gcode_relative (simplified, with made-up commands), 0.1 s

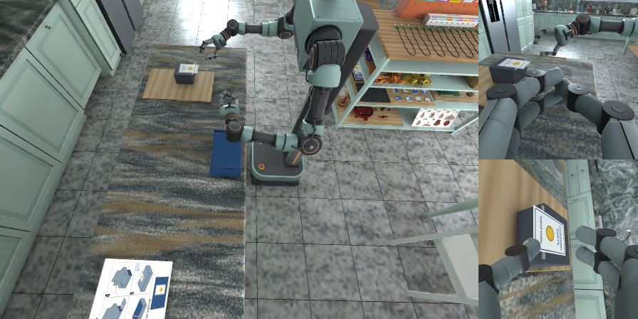R 582 -252 1033, 70 64 -33, 44 -1 90, 35, tips 0 -27 145, 12 25 146, -12 25 147. L 427 153 1130, 19 -98 -10, -98 -19 -2, 0, tips 0 5 145, 12 -3 146, -12 -3 146. Base. Camera 374 894 1910, -2 -45 -89, -100 -2 3

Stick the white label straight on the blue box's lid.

T1 G91 G1 X0.2 Y9.3 Z-8.0 A-0.2 B-3.8 C0.0 S35.3
T2 G91 G1 X0.3 Y-0.3 Z-0.1
